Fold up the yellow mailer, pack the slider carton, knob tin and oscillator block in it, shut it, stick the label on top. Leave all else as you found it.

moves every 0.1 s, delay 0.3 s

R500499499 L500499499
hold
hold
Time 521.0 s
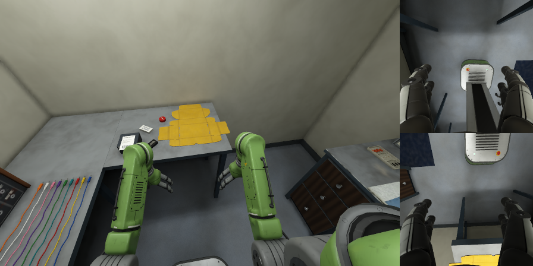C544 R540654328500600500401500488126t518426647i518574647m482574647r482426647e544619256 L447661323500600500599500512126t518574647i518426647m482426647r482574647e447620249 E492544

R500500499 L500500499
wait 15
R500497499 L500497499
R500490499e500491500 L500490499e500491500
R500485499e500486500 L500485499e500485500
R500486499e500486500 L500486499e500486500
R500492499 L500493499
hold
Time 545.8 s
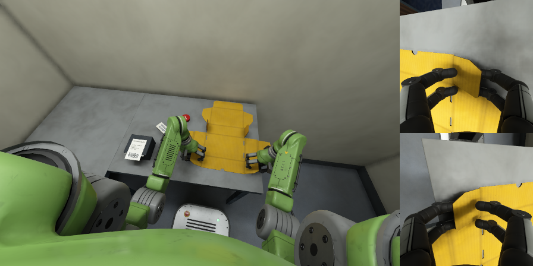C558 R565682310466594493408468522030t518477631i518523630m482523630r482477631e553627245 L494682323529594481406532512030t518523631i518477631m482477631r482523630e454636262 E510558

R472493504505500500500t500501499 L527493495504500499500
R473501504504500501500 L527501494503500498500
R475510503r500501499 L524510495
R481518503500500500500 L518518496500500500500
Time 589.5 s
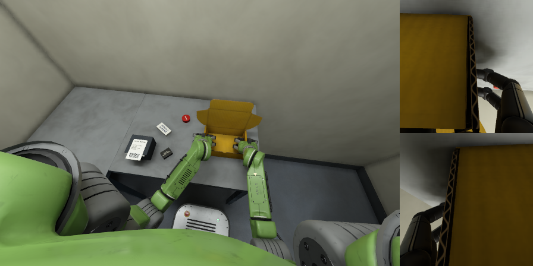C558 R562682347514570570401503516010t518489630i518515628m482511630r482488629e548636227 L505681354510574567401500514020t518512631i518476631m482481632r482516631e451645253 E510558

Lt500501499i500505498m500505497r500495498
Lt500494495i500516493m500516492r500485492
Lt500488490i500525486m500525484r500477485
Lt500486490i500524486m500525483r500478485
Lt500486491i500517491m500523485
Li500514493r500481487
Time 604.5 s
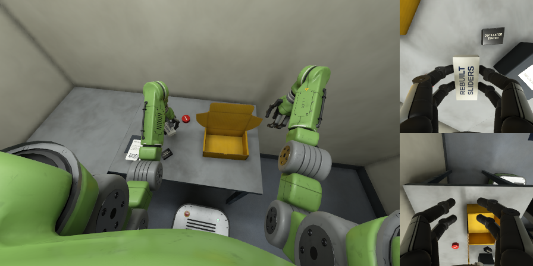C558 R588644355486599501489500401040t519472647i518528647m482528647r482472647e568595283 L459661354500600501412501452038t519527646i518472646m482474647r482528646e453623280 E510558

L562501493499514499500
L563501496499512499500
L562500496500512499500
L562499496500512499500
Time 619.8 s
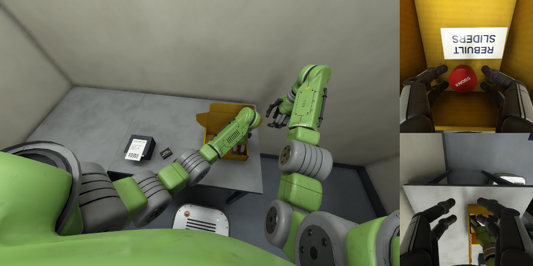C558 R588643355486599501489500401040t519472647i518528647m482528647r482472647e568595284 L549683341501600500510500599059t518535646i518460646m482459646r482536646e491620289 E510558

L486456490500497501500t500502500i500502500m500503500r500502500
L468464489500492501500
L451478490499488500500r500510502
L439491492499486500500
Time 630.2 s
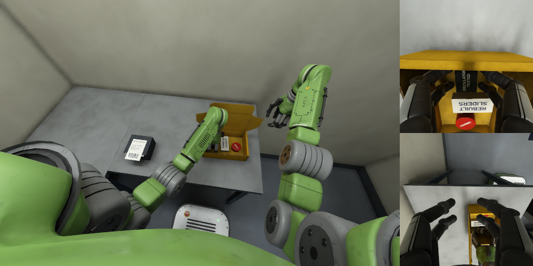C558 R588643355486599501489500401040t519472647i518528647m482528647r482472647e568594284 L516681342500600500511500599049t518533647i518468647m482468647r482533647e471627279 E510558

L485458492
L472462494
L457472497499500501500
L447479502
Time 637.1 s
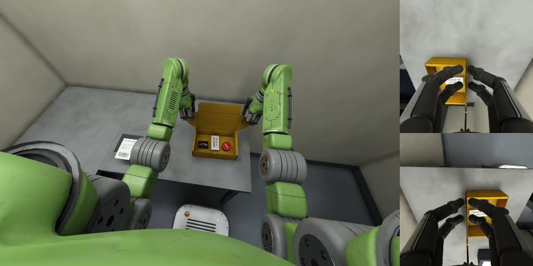C558 R557643356486599501489500401005t519490647i518511647m482511647r482487646e555600281 L486643364514599498511500599005t518507647i518487646m482487646r482511647e461605293 E510558

R499500493500513500500t500500499r500505500 L500500494501487500500i500505500m500505500r500500499
R498500490501522500500i500500499r500505500 L500500490501478500500t500501500i500505500m500505500r500500499
R497500489502525500500t500507498i500493497m500492497r500504498 L501500487501475500500i500501500m500501499r500497499
R496500488502525500500t500512496i500486494m500485494r500509495 L502500487502475499500t500494498i500506497m500507497r500490497e499508485
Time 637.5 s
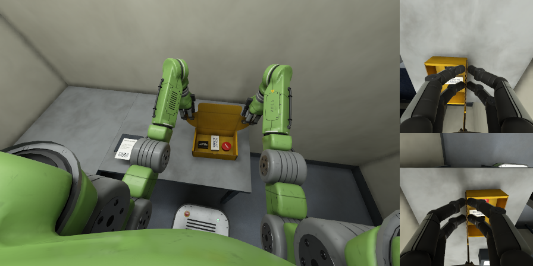C558 R557643356486599502484500401001t519492647i518509647m482509648r482492647e555600280 L486643364514599499507500600002t518509646i518491647m482491647r482507647e461605293 E510558

R495500489502525500500t500515493i500482491m500479490r500513492 L503500489502475499500t500489496i500511494m500512494r500485494
R494500490502525501500i500484492 L503500489502475499500t500486494i500514492m500517492r500483492
R493500490503525501500t500514493m500482491 L504501489502475498500i500513493
R493501490503525501500r500514493 L505501489503475498500
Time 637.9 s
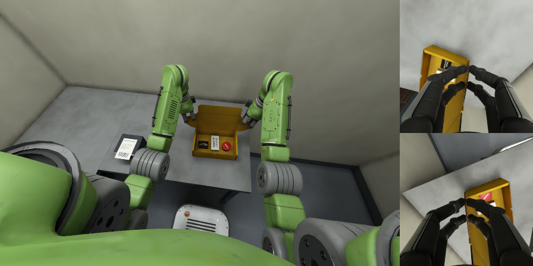C558 R556643352488599509454502411000t519492647i518506646m482509647r482494646e554606274 L486643360514599506474498597001t518511647i518494646m482491647r482507647e460610287 E510558

R492501490504525502500t500513494 L506501488503475498500i500512494m500517492
R491501490504525502500 L506502488504475497500t500489495
R491502490505525503500 L507502489504475497500
R491502491506525503500 L507502489505476496500
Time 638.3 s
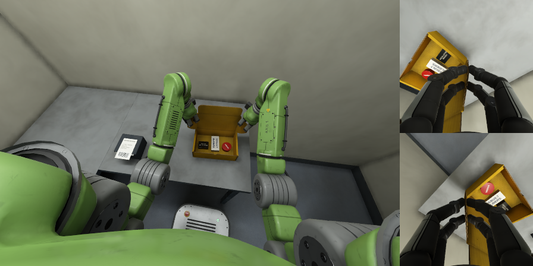C558 R553644348493598518421505439000t519492647i518506646m482507647r482493646e552613267 L488644356512598516436495577000t518509646i518495645m482491647r482505646e460616280 E510558

R490502491506524503500 L507503490505476496500
R490503491506524504500 L507503490505476495500
R490504492508523504500 L508504490507476494500
R490506491510522504500e497516477 L507506489509477494500e499510491
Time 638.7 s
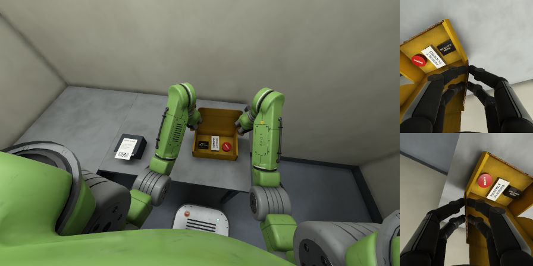C558 R550645345498596528404506474000t519492647i518506646m482507647r482493646e549621260 L490645351508596527412495547000t518509646i518495645m482491647r482505647e460623274 E510558

R491509488514519504500 L506509487512481494500
R493513485518514503500 L504513484517486493500
R495517483522507501500 L501517482522492494500
R497521482525502499500 L499520482525497496500
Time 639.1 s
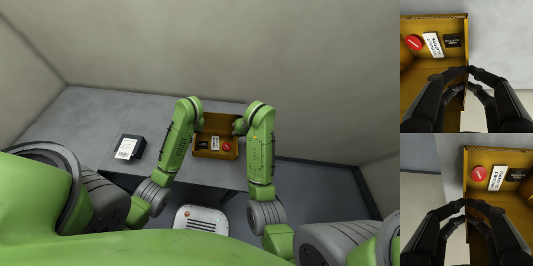C558 R546646341505592540400501509000t519493647i518506646m482507647r482493646e547627252 L493646347504592540401499514000t518509646i518495645m482491647r482505647e459629267 E510558

R498523483526499497500 L498522483525501498500
R499524485525498496500 L498523485525503499500
R501525487525497495500 L497524488526503500500t500488495r500485493
R500523490522496495500 L498521490523504501500
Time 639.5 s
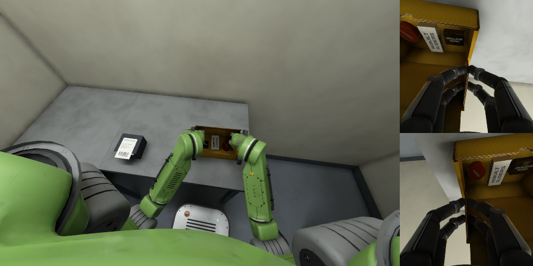C558 R545653335509573567402496518000t519492647i518506646m482507647r482493646e549637228 L493653341506573568400504504000t518509646i518495645m482491647r482505647e447639248 E510558

R499514494513497497500 L499513494513503501500
R499506498
L501501500
hold
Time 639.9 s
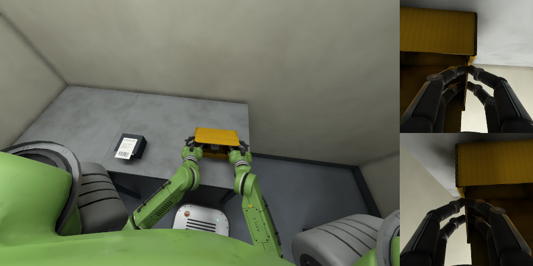C558 R545660331511549586401498513000t519493647i518506646m482507647r482494646e556637203 L492661337509549587400502509000t518508646i518494645m482492647r482505647e428638234 E510558

hold
L500498499t500493497i500509496m500511495r500489495
L500496496t500498499i500502499m500503499r500497499
L499490487t500501500i500499500m500499500r500501500
L496484478t500501500i500499500m500499500r500501500
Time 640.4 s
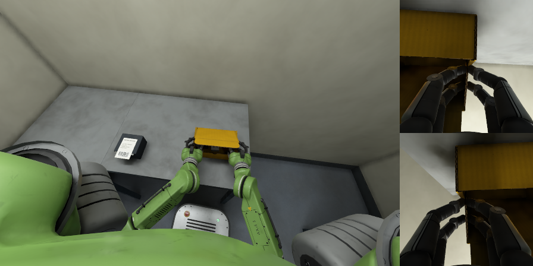C558 R545662330510546588401498512000t519493647i518506646m482507647r482493646e557636201 L492662336509546588400502510000t519508646i518494645m482492646r482506647e426638233 E510558

Rt500514494i500485493m500484493 L490483476t500502500i500498500m500498500r500502500
L480487481t500503500i500498500r500503500
L464497494t500507500i500496499m500497498r500509500
Ri500483492m500482491 L452505506499500501500t500512500i500495497m500497496r500514499
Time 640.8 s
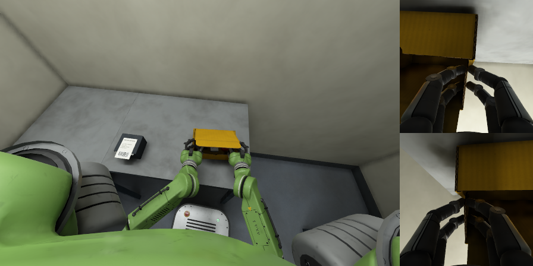C558 R544662330510546588401498512000t519492647i518506646m482507647r482493646e557636201 L491658331510546588401501510002t519509646i518492646m482489647r482507647e421636233 E510558

R505502500500501499500 L458504511491501503500t500516500i500498495m500501494r500518500
Rt500507496i500476490m500474488 L471499512484503505500t500518500i500504494m500507493r500519500
Ri500473489r500505497 L480495514482505506500t500518500i500511494m500514494r500520500
L484495517479507507500t500518500i500514496m500517496r500519500
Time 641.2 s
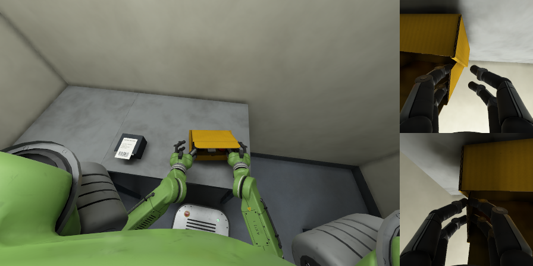C558 R543661330509545589401498511000t519499645i518514648m482515649r482500643e558636201 L480656328511546588401502512039t519516646i518461650m482459651r482514647e417630220 E510558

Rt500503498e497501499 L485494522475511507500t500518500i500516498m500519500r500519500e550509553
Re497502499 L485493526472514506500t500518500i500516500m500518503r500519500e541500576
Re497502499 L490490528471517503500t500518500i500515503m500516506r500519500e527492588
Re497502498 L498487528472519500500t500514500i500516504m500515508r500516499e516482591
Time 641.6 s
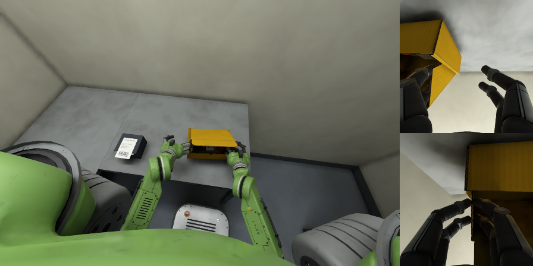C558 R542661331508545589401497510000t519503643i518518649m482519650r482503641e558636202 L472656335512568572402497519087t519538647i518435644m482436642r482536647e439633220 E510558

L504484529474520497500i500510505m500521509
L509485527477519495500i500496502m500525509
L513485525479519493500i500492501m500527508
Ri500474489m500479490 L519489523479518492500i500492500m500513503
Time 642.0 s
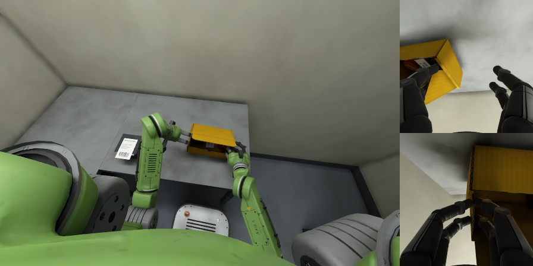C558 R543662331508545589401497511000t519505642i518520650m482517650r482503641e558638201 L472656343518589541408501539101t519558647i518441644m482427640r482556647e451632253 E510558

Rt500505498i500479491 L528493522480518494500m500495499
L535496521481518495500m500488497
Re500501500 L545500516484514495500i500496499m500488497e519462551
Rt500506497i500479490m500483492r500511496 L556506509487510496500i500491498e525475539
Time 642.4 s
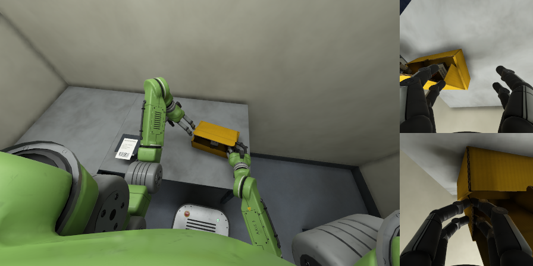C558 R544663331510545589401498512000t519501643i518514649m482512649r482499642e557638200 L479651354530595497425526561109t519564647i518439647m482450650r482563646e454616284 E510558

Rt500506497i500478490m500489495r500517494e500503503 L563511503491506498500i500486497m500496499e530493530
Ri500477488m500489494r500524491 L566516500494503500500i500483496
Rt500505497m500492495r500534487 L567519498496501501500i500481496
Ri500483491 L568524495497500503500i500477495m500509503
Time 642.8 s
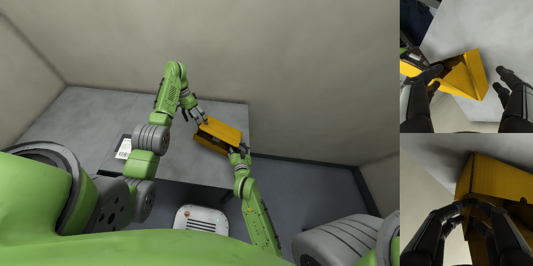C558 R545663330511545589401498513000t519499645i518513649m482504646r482489646e557638200 L494649361532589468442545568099t519564647i518448649m482438647r482563646e462599307 E510558

Rt500506497i500486493m500498499r500544488 L556530489499500505500i500479495m500518507
Rt500507497i500485492m500499499r500548487 L541537479t500498500i500484495m500520509r500494503
Rt500508497i500488493m500500501r500520492 L523534478504499507500t500487501i500508501m500505503r500482504
Rt500509496i500487493m500496498r500518492 L511524477506499506500t500485503i500514503m500506504
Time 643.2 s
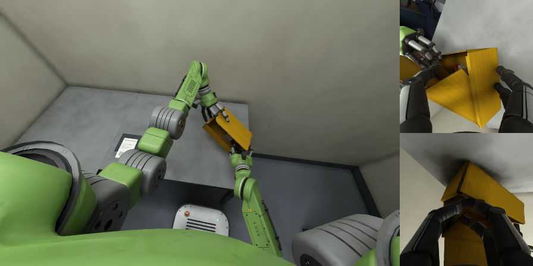C558 R547663329513546588401497516000t519497645i518507647m482494641r482460652e558638200 L522652364535582454452558566108t519564647i518440648m482417638r482569644e475596321 E510558

Rt500505498i500493495m500500501r500511495 L505516479i500515503m500508505r500483504
Rt500501499i500497498m500504502r500507497
Rr500506497 L504509491
Ri500498498
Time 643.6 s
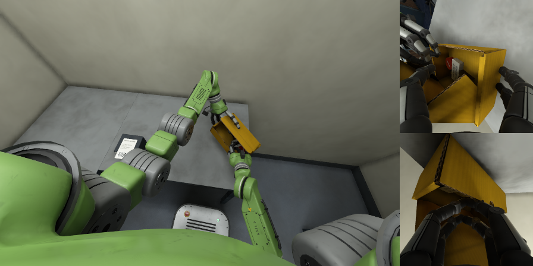C558 R545662329510546588401498512000t519495646i518505647m482499643r482489647e557638199 L532660358535583456452556568113t518567645i518438647m482407634r482567645e479604314 E510558

Rt500501499r500504498
Rt500499500i500501499m500501500r500502499
Rt500493501i500507500m500506501r500497500 L503506493
Rt500489501i500513501m500511501r500492501
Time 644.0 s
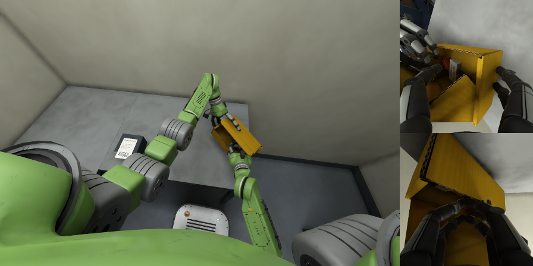C558 R545662330510546588401498512000t519494645i518505647m482504645r482491646e557638200 L532661357535583457452555568101t518563647i518446649m482405633r482563647e479605313 E510558

Rt500489501i500515502m500511501r500491501 Lm500513507
Rt500494500i500517503r500491501
R500502500i500518504m500504500r500493500
R499494489i500519504
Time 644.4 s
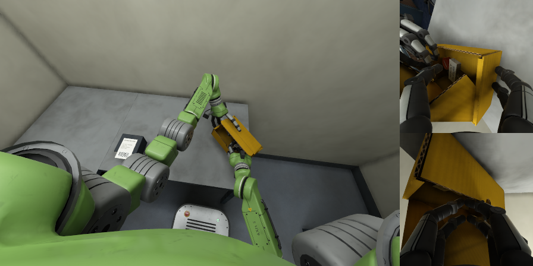C558 R545662330510546588401498512001t519488646i518504644m482509646r482490646e557638200 L532662356535583457451555567099t518561647i518446649m482404633r482561647e479605313 E510558

R497484474t500501500i500519505 Lm500514508r500493501
R494477469500498495500i500512502 Li500500499m500515508
R491478471499494490500i500501500r500499500
R488482476497490483500i500494499r500502500 Li500499500m500516509
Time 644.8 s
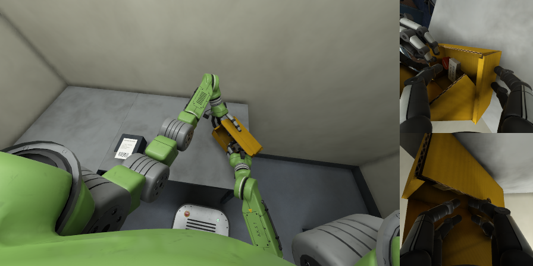C558 R544661328510546588401499512018t519482646i518515646m482517647r482482646e558637198 L532662355534583456451556567096t518559648i518447649m482404633r482558648e479605312 E510558

R486484480496487478500t500501500i500491499m500499500r500503500 Li500497500
R483484482495483473500 Lt500499500m500517509
R480483482494481468500r500502500
R478482486494480466500r500501500 Li500499500
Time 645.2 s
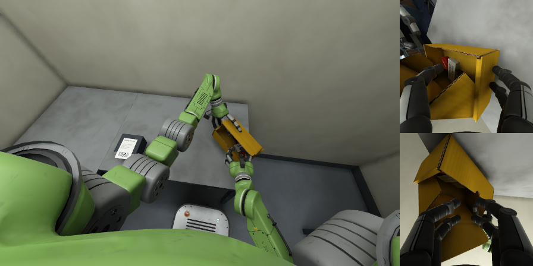C558 R540652316509547588401513503025t519482646i518524647m482517646r482481646e570631193 L532662355534583456450555567092t518557648i518449649m482404633r482556648e479606313 E510558

R478483493494479466500
R478484500493480466500
R477483504493480466500 Lm500518509
R476483506494479465500 Li500498499
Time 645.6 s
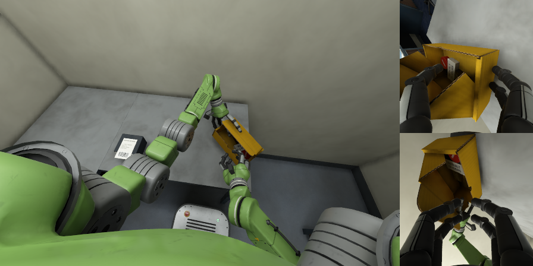C558 R532645309507551586420554475018t519483646i518517647m482516646r482484646e581631202 L532662355534583456450555567093t518556648i518448649m482404633r482556648e479606312 E510558

R477484506494479466500 Lm500518510
R484488503495485476500
Re494493505 Le502502498
R499499499500499498500
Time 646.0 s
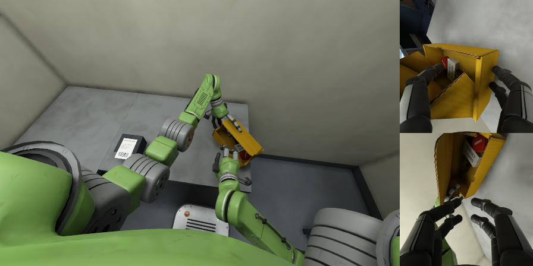C558 R523638310509556583468580449017t519483646i518517647m482516646r482484646e573634215 L532662355534583456450555567092t518556648i518449650m482404633r482556648e479606312 E510558

Lt500499500i500497499m500512507r500497500
hold
R498496496 L497501498502500502500
R496491490 L494497498501500500500
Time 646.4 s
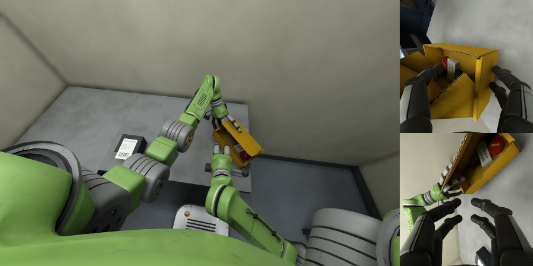C558 R519636311510558581493582443017t519483646i518517647m482516646r482484646e568634220 L532663355534583456450555567091t518556648i518449649m482404633r482556648e479607312 E510558

R495487487 L492496499501501499500
R495487486 L492497499501501500500t500501500m500513507
R495487486 L487500498501500501500t500499500i500501500m500514508r500497501
R495487487 L479502497501499501500t500498500i500503500m500515508r500496500
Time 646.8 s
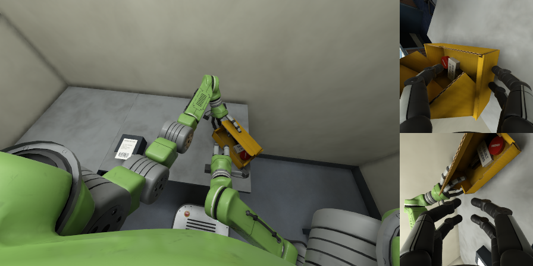C558 R518634309510557581493582443017t519483646i518517647m482516646r482484646e569633221 L531662355535583456451556567092t518556648i518448649m482404633r482554648e478608311 E510558

R496491491 L473502496502498500500t500497501i500504501m500516509r500495501
L470501496502497499500t500497500i500505500m500517509r500494500
R498499498 L469502495501496499500t500496501i500505500m500519510r500494501
L466503494500495500500t500496500i500505499m500519509r500494500
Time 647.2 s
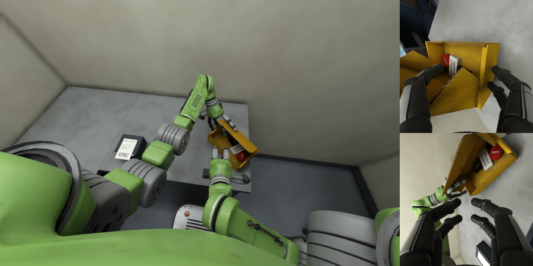C558 R516629303510557581493582443017t519483646i518517647m482516646r482484646e569632224 L526662354537582457451557566090t518555648i518449649m482407634r482551649e474610310 E510558

R500500499 L470503495500494500500t500512499i500480497m500528511r500517498
L484502498t500513498i500475496m500533511
L495502499i500473495m500536510
Li500482495m500537509
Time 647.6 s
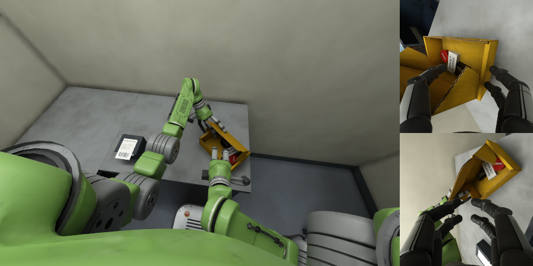C558 R516628303510557581493582443017t519483646i518517647m482516646r482484646e569631225 L513662353543581461448558563078t518551649i518456649m482412637r482545649e465615303 E510558

Li500489496m500535507
L500500500500500500500i500492497m500538507
Li500494497m500540507
L499501499i500496498m500541506
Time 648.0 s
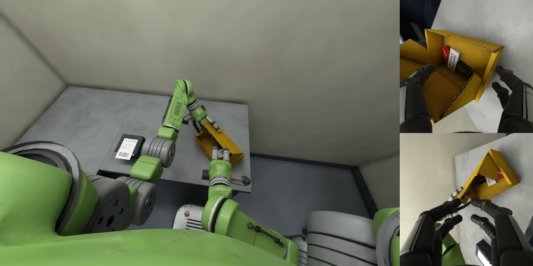C558 R516628303510557581493582443017t519483646i518517647m482516646r482484646e570631225 L509662353545581462447559561114t518563647i518433646m482422642r482563647e463616302 E510558

Li500498498m500541505
Li500498498m500542504
Li500499499m500543504
L496504499501500504500i500498499m500545504
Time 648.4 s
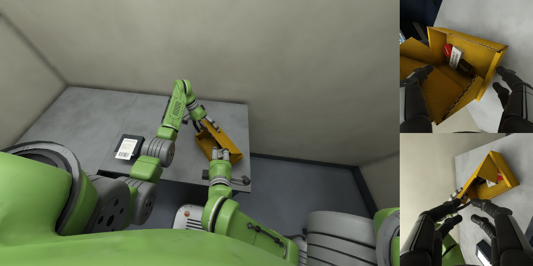C558 R516628303510557581493582443017t519483646i518517647m482516646r482484646e570631225 L509662353547579462448560560117t518564646i518431645m482427643r482563647e462617302 E510558

L485508499501497506500i500498499m500546503
R498499500 L473512497500494507500m500547503
L467512494500492505500m500549503
L464512492499489503500m500551503
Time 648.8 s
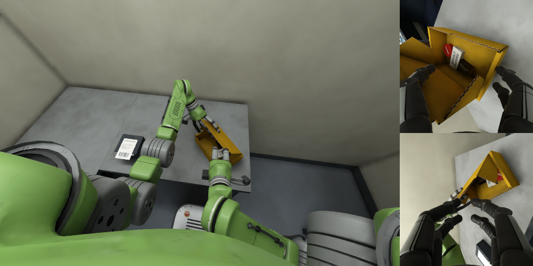C558 R516628303510557581493582443017t519483646i518517647m482516646r482484646e569631225 L508661353548579462448560560112t518564647i518435646m482429644r482563647e462617302 E510558

L463511490499487503500
L464510489498487503500t501497501
L467510489497487503500t502496501i500493497
L470510489497487503500t502495502
